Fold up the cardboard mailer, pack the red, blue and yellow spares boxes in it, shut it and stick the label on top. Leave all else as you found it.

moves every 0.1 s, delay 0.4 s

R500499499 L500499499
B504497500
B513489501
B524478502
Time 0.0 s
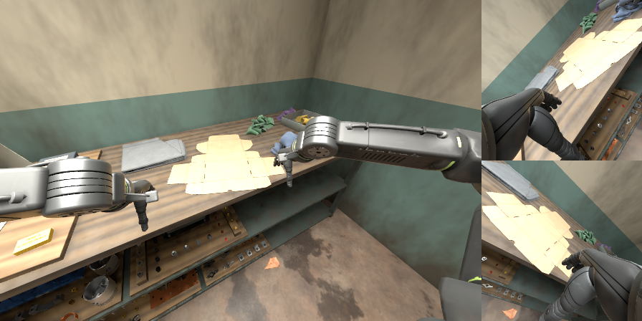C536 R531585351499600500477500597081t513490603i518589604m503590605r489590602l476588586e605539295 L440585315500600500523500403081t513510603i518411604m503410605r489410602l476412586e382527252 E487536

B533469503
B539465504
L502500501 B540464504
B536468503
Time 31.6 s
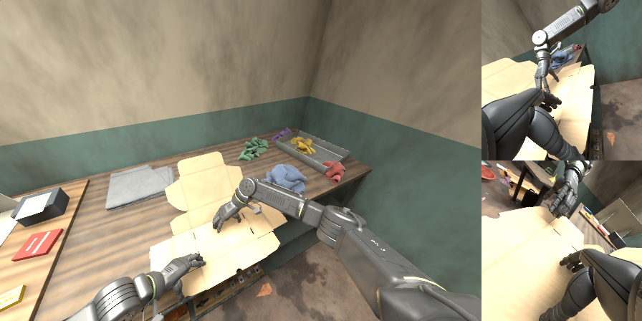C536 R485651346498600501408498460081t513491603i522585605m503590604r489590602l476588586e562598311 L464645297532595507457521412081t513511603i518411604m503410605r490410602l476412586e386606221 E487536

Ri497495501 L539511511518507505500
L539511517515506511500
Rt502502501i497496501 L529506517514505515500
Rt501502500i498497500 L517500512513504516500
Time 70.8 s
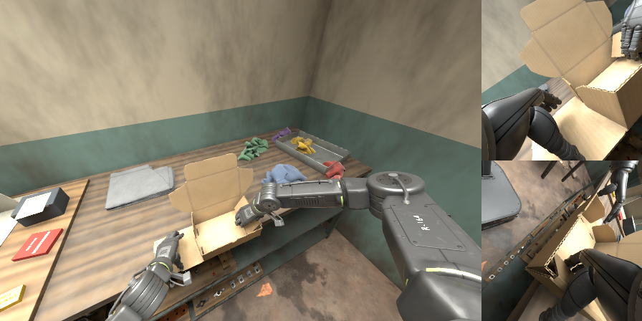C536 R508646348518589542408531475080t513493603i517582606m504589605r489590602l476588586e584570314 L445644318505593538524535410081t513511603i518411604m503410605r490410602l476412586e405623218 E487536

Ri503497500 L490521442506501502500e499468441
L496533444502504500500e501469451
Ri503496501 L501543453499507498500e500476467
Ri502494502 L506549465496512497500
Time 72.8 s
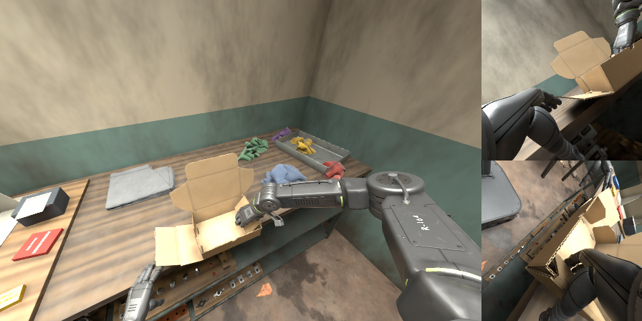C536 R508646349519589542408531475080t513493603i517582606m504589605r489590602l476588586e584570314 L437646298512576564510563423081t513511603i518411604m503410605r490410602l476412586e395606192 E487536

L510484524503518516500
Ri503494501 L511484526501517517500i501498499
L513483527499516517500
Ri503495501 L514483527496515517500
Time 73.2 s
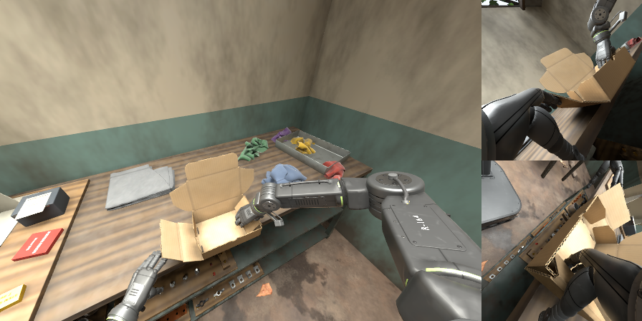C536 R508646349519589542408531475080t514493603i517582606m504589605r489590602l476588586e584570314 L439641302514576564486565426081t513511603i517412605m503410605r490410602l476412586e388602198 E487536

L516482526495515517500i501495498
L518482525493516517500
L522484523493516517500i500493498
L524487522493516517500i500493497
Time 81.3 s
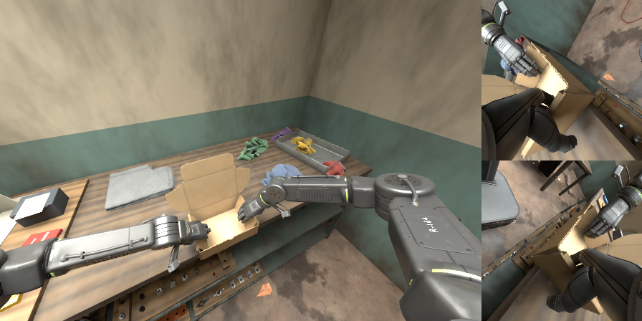C536 R509644353502592540409518462058t513514605i518584606m503586606r490584603l477581589e587571312 L455645327466591524415481452053t513486605i517419606m504421605r490422603l477423591e388578270 E487536

R496500500498496506500t500503500 L500500502504504494500i500505500m500503500
R495500500498496506500t500503500i500495500m500498500l500499500 L500501502504504494500t500498500i500505500r500501500l500503500
R495500500498496506500m500498500 L500501502504504494500t500497500i500505500m500502500
R496500500498496506500t500502500i500496500m500498500l500499501 L500500501504503495500m500502500l499502500
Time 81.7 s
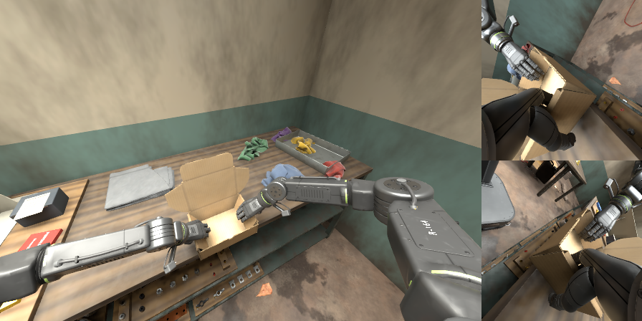C536 R507645353494592538410511458049t513518604i518578606m503581605r490584603l477581589e587573311 L456645328473592528412488454047t513483604i517422606m504424605r490423602l477424591e387578268 E487536

R497500500499497505500t500502500i500496500m500498500l499499501 L500500501503502496500t500498500i500504500m500502500r500501500
Rt500502500m500498500 Lt500498500i500504500m500503500l500502500
Rt500502500i499496500m500498500l499500500 Lt500498500i500505500l500502500
Rt500502500m500498500l500499500 Lt500497500m500502500r500501500l500502500
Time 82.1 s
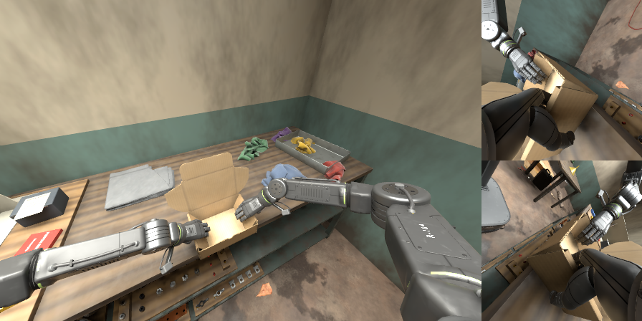C536 R505645353485592535412504454042t513521604i518574606m503578605r490584603l478578590e587576310 L456645329480592533409496458042t513480604i518425606m504427605r490424602l478428592e386579265 E487536

Rt500502500i500496500m500498500 Li500505500m500502500l500502500
Rt500502499i500495500m500498500l500499500 Lt500498500m500502500
Rt500502499m500498500 Lt500497500i500505500m500503500r500501500l500502500
Lt501496499i500506500
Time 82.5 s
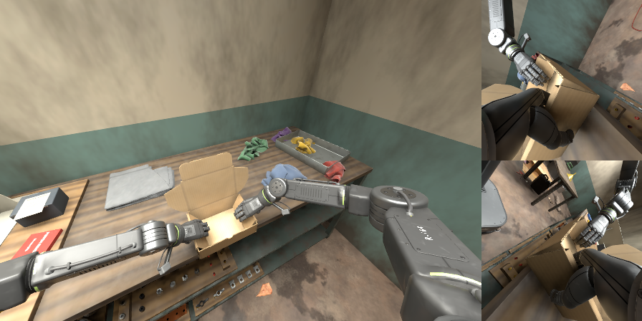C536 R504645353480592534413499451038t513524604i518572606m503575605r490584603l477577591e586578310 L456646330484592536409500459037t513478604i518427606m504430605r490425602l477431592e385580264 E487536

R502499498t500502500i500496500 L501499498t500497499l500502500
R503499498t501503500i500495500m500498500 Lt500499500i500504500m500502500l500502500
Rt501505499i500495499
R501499498t501505498i500494499m500497499 Lt500501500i500502499
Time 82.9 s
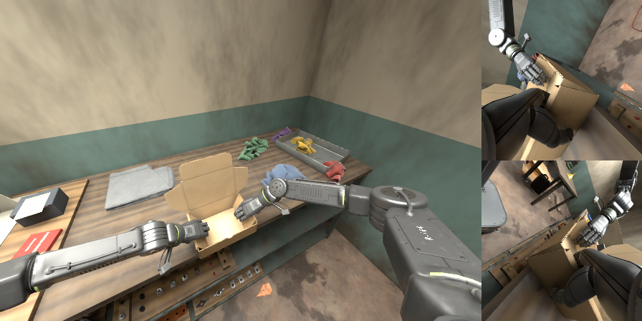C536 R504645354480592534413499451033t513526603i518570606m503573605r490584603l478573592e586578310 L456646330484592536409500459032t513476604i518429606m504432605r490426602l477433592e385580264 E487536

Rt500501500m500498500 Lt500499500l500501500
Rt499499501i500497500m500499500r500501500 Lt500499500i500502500
Rt499498501i500498500m500501500 Lt501500500i500501500l500501500
R502499500 L499499498t500501500
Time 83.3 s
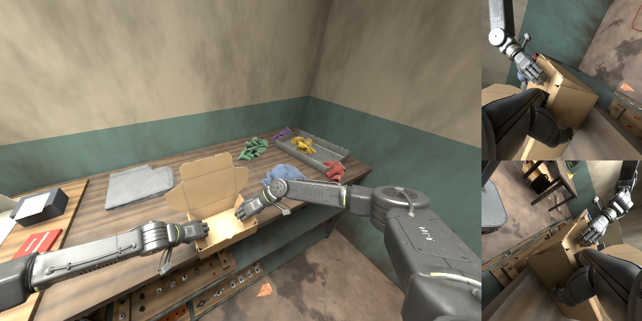C536 R505645353480592534413499451029t513528603i518568606m504571605r490584603l478572592e587578309 L456646330484592536409500459030t513475604i518431606m504434605r490426602l477435592e385580264 E487536

R507499501r500501500 L495499496t500502500
R513500503t500492501i500497500m500498501r500497500l499502500 L491499494
R516499505t500488501i500494500m500493501r500480499l499492500 L487499493t500508500i500507500m499504499r500510500l500499500
R515499506i500492500m500493500l499494500 L485500493i500508500
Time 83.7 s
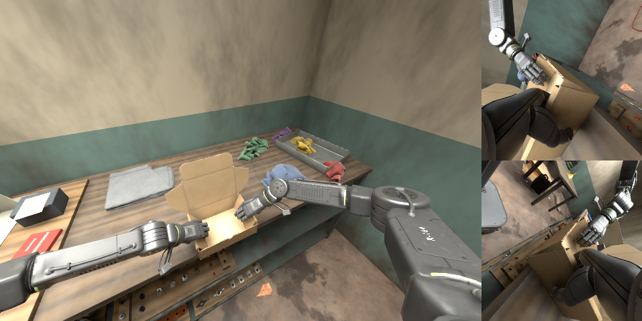C536 R505645353480592534413499451029t513527604i518567605m504570605r490585603l478573592e587578309 L456646330484592536409500459030t513476604i518431605m504434605r490426602l477436592e385580264 E487536

R511499505i500489499r500485499 Li500510500m500507499
R499499499500500500500t500498500i500486499m500491499l500499499 L501500500500500500500i500513500m500509499
Ri500484499m500489499r500494500 Li500515499m500511498r500506499
Ri500483498m500488498r500493500 L502499500i499516499m500512498r500506499
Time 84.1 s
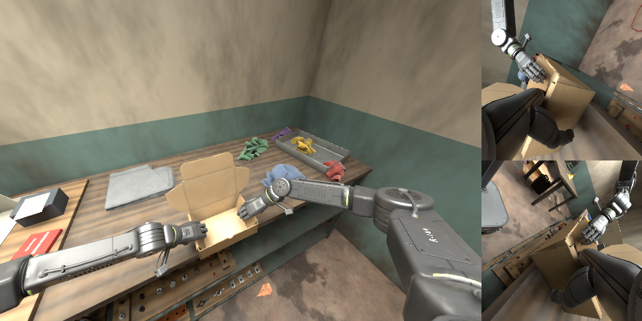C536 R508645354480592534413499451036t513521604i518570606m504569606r490579603l477571593e589578308 L454645328485592536409501459035t513479604i518430605m504432606r490429602l477436592e383579262 E487536

Ri499484498m500490498r500495500 Li499515498m500510498r500504499
Ri499485497m500491497 Lm500510498
Ri499485497m500491497 Li500514497
R506500502 L494501497i500514497r500502500
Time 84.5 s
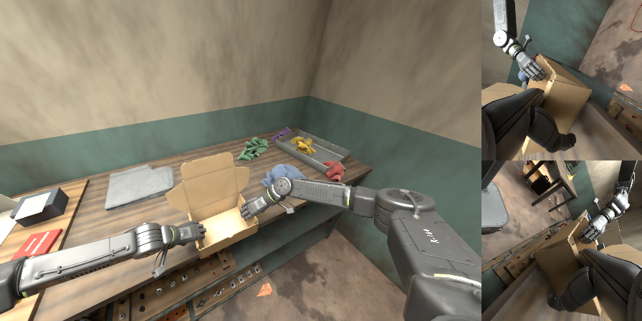C536 R508645354480592533413499451040t512515605i518569606m503568606r489566602l477566592e589578308 L454645328485592536408501460039t513484604i518431606m503433606r490435602l477435592e383579262 E487536

R511500505501501498500i500486497 L488501494500499501500m501509497
R513500509 L482501493499499502500i500514497
R512499513i500484497m501491498r500498499 L478501493r500502500
R506499520501500499500i500481497 L475501501i499518497
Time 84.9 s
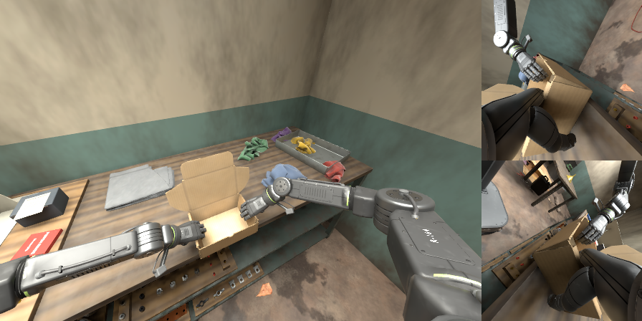C536 R508645354480592533413498451036t512515605i517565605m503564605r489562602l477566592e589578308 L455645328486592536408501460036t513484604i518435606m503436606r490437602l477435592e383579262 E487536

R499500529i500478497m501485497r501493499l500499500 L472502511500498501500i499521496m500515496
R495500536501499500500i500476496m501483496r501491499 L469503520i499523496m500516496r500507499
R500499498500500500500i500475496m501482496r501490498l500497500 L501500499500500500500i499525495m500518495r500508499
R505499491i499473495m500481495r501489498 L504499492i499526495m501519495r501509499
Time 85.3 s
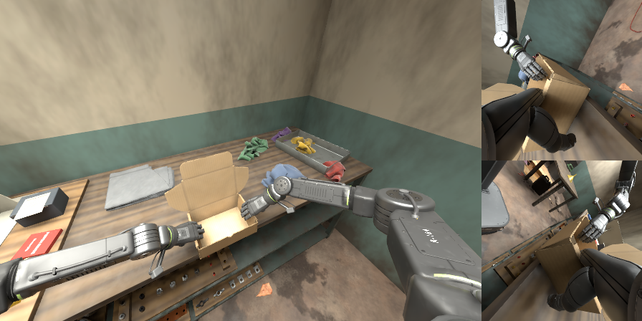C536 R509645355480592533413499451042t513515605i517570605m503569606r489568603l477566592e588578308 L452645327485592536408500460041t513484604i518430606m503432606r489433602l477435592e382578260 E487536

Ri499473494m500481494r501489498 L506498488i500526494m501519494r501509499
Rm500484495 Li500524494m501517494r501507499
R505500503i499478494r500494499l500501500 Li500523494
L493502499i499523494r500504499
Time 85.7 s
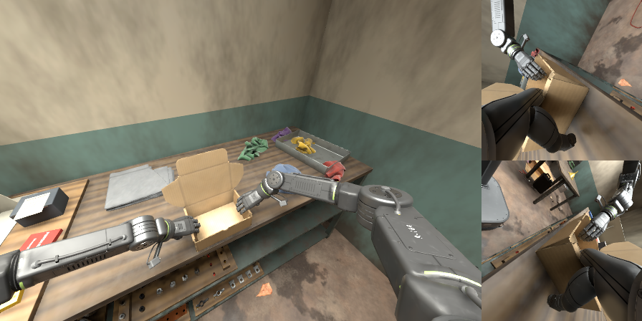C536 R505645361482592534413502450041t512515605i518570606m504569606r489568602l477567591e582580311 L448645332482592534409498458041t513484604i517430605m503431606r489433602l477434592e383576262 E487536

R502500510 L489502505
R499500519i500479494r500496500 L485502512r500502500
R497501523 L482504516
R498504522r500497500e480502509 L483508516m500513496r500501500
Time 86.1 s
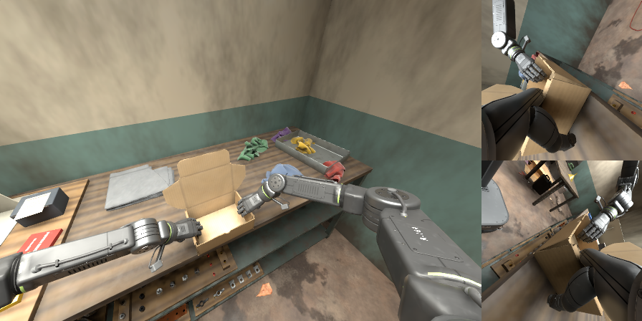C536 R505645358481592533414500450035t513515605i517563605m503562605r490562601l477565591e584580311 L451644330484592535408500460035t513484604i518436605m504437605r490439602l477435592e383577262 E487536

R501507516 L486511510
R504509510m501488496 L489513504r500501500
R506509505r500497499 L492511499i499523494r500501500
Ri499480494r501498499 Lr500501500
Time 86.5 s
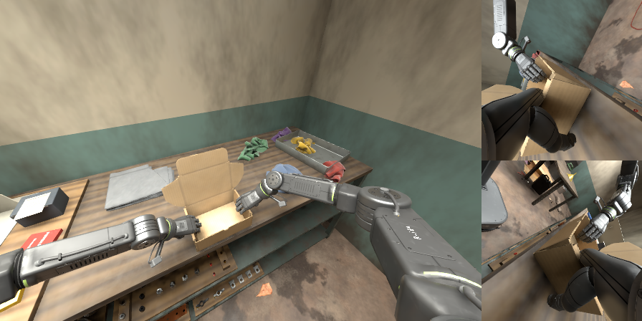C536 R503645362480592533414500449035t513515605i518563605m503562605r489562602l477566591e580581312 L449645334484592535408500460035t513484604i518436605m504438605r490439602l477435592e383576263 E487536

Rm500489497 Lm501512496r500500499
Lr500499500
Ri500482495m501490498r500499500 Lm501511497
hold
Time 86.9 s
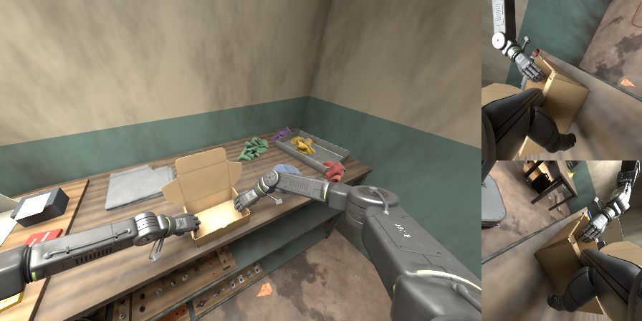C536 R501647366480592533414499450034t513515605i518562605m504562604r489562602l477566591e576582314 L447647338485592536408501460035t513484604i517436605m503438605r489438602l477435592e384576266 E487536

Rm501491499r500500501 Lr500499500
hold
R507507504i501483496 L492508498m501510498
R506509504m500491499r499500500 L493510498i501521494
R506511504m500492498 L493513498
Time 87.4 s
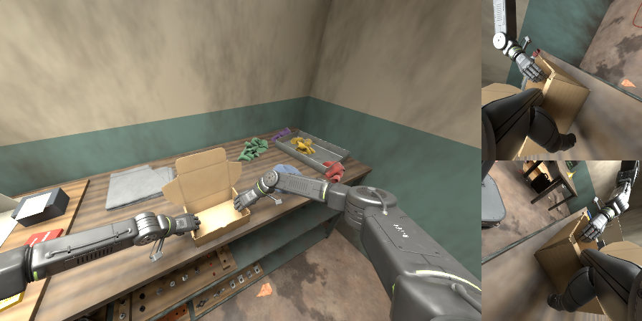C536 R501647366480592533413499450034t513515605i517562605m504562605r490563602l477566591e575582315 L447647338485592536409501460034t513484604i517437605m503438604r489436602l477435592e384576266 E487536

R505514503 L494515499m501509498
R505515503i499484496r500501500 L494516499
Rm500493499 Li499520495
Ri499485497m500494499 Lm501507499
hold
Ri500486497m500495499 Li500519496m500506499
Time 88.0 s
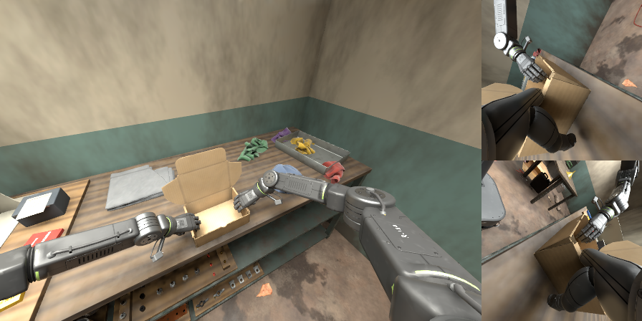C536 R501648367480592533413499450033t513515605i519561605m504561605r489563602l477566591e575583316 L447648339486592536409502459033t513484604i518438605m504439605r489436602l477435592e385577267 E487536

L493516499i500518496
R505514504i500487497 Lm500505499
Rm501496499
Li501517496m500504499
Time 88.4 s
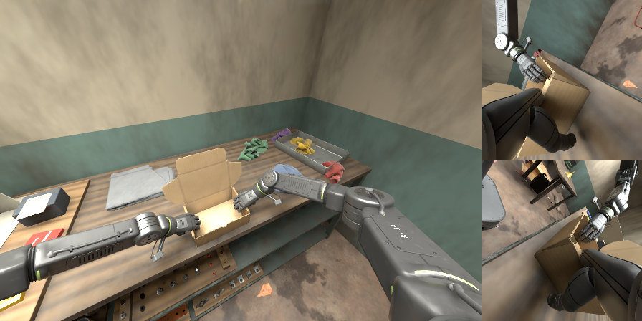C536 R501648367480593532413499450033t513515605i518561605m503561605r489564602l477566591e574583316 L447648339487592536409503460033t513484604i517439605m503439605r489436602l477435592e385577268 E487536

Ri500488498
Rm501497500 Lm500503499
R506514504 L492515498
R508513505i500488498 L490514497i500516496
R508513506m500497499 Lm501503499
Ri499488498 Lm501503500
R508513505 L491514498i500517496m501503500
Rm499496499 L491514498
Ri500488497 Lm500504499
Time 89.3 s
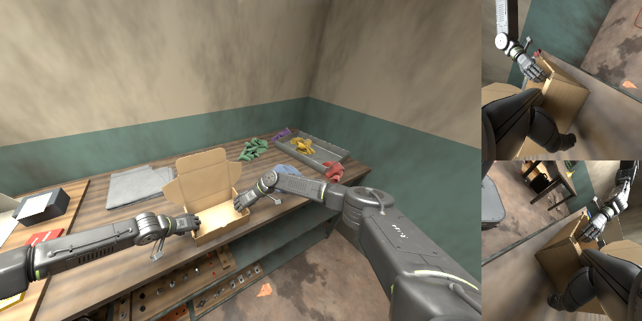C536 R501648367480593532413499451034t513515605i518562605m504563606r489564602l477566591e574583316 L447648339487592536409502459034t513484604i518438605m503438605r489436602l477435592e385577267 E487536

hold
hold
hold
R506515505r501499499 L492516498
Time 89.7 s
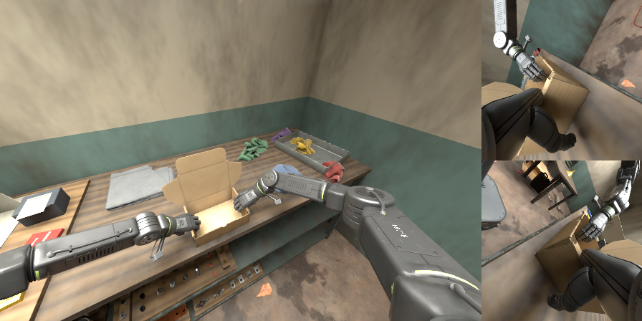C536 R501648367481593533413500451035t513515605i517563606m504564605r489564602l477566591e574583316 L447648339485592535409501459035t513484604i518436605m504436605r489436602l477435592e385577267 E487536

R506517504 L493517499
R505518504 L493519499
R504519504 L494520499i499518496
R504520504m501495499
Ri501488498 Lm500504500
R505519504r500500501
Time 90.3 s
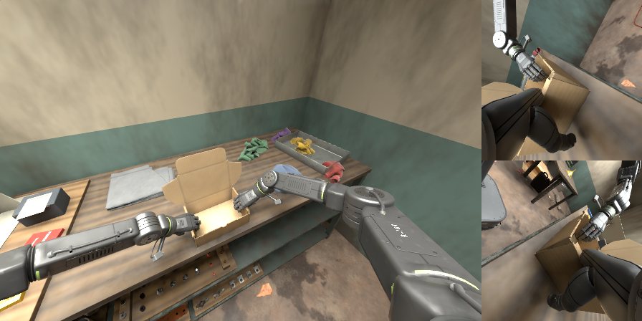C536 R501648367482593533413500451035t513515605i517563605m503564605r490564602l477566591e574583316 L447648339485592535409501459035t513484604i518436605m504437605r489436602l477435592e385577268 E487536

Rm500496499 Li501517496
Lm500503499
Rm500497499
Ri500489498 Lm500502499
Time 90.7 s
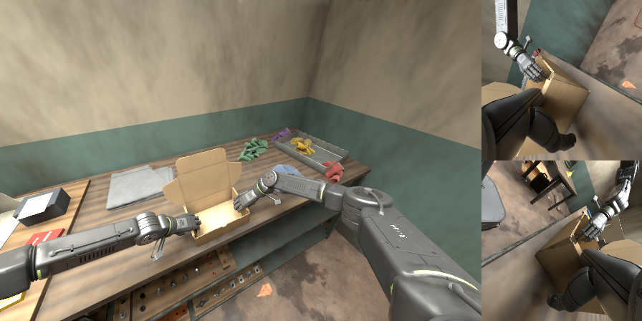C536 R501648367481593532413499451034t513515605i518562605m504563605r490563602l477566591e574584317 L447648339487593535409502459034t513484604i517437605m504437605r489436602l477435592e385577268 E487536

hold
Ri500490499 Li500516496
hold
R505516504 L493516500
R505511504m500498500 L492511500m500502500
R506506505i499490498 L492506499i501515497
R506501505 L492501499m500502500
R507498505 L491499498
R508497505i500489498r499500499 L490498497
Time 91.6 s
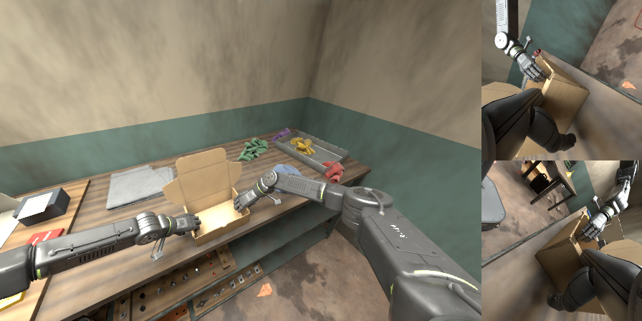C536 R501648367481593531413499451035t513515605i518562606m503563605r490564603l477566591e574583316 L447648339487593535409502459034t513484604i517438605m503437605r489436602l477435592e385577268 E487536

R508497505r499499499 L491498497m500503499
R508498503m500494499 Li499519496
R508500502i499487497r500497500 L494502496i499520495m500505498
R507504501i499486497m501493498 L494507496i499521495m500506498
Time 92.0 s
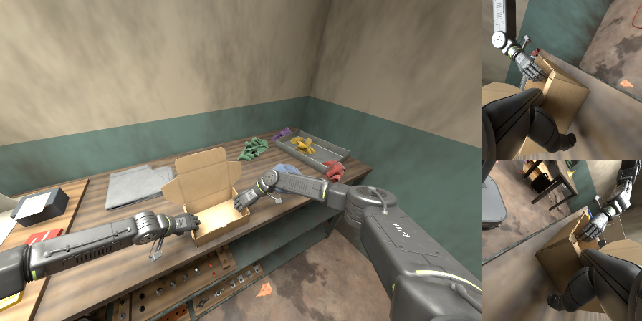C536 R502647366482593532413500450037t513515605i518565606m503565606r490565603l477566591e575582314 L446647337485593535409500459037t513484604i519435606m503435606r489436602l477435592e384576266 E487536

R507508502i499485497m501492498 L494511496i499522495m500507498r500502500
R507510502r500496499 L494512497
R507512501i500485497m500492498 L494513496i499523494m500508498
R507514501i500485497r501496499 L494515496
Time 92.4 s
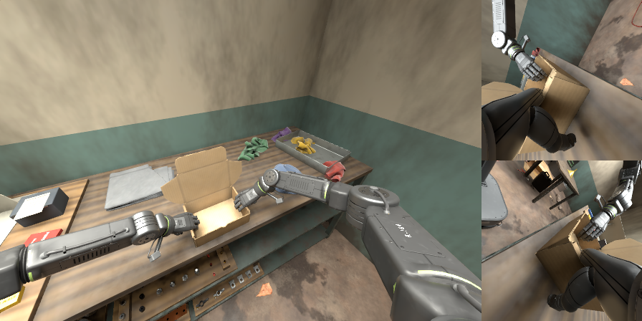C536 R502647366482592534413501451038t513515605i518566606m503566606r489566602l477566591e576582314 L446646337484592535409499459038t513484604i519433606m503434606r489435602l477435592e384575264 E487536

R507515502m500492497r501496499 L494516496i499523494m500508498r501502500
Ri499485497
Rr500496500 Li499523494
Rm500492498 L493515497
